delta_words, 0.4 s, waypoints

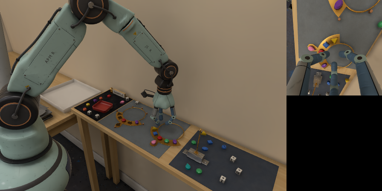R 85 542 706, 0 100 1, 81 0 58, 29, tips 0 -22 147, 20 11 147, -19 11 147. Camera 608, 0 50 86, 100 0 0

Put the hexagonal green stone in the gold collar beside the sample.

R right 130 down 20 near 73 ccw 5t500500500i500500500m500500500
